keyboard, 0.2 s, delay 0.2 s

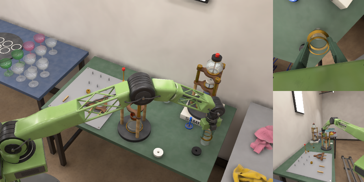R 472 1488 1184, 0 100 0, 95 0 30, 55. Base. Camera 1556, 2 69 72, 100 -4 0

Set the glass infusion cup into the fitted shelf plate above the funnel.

> a1 r14 x5
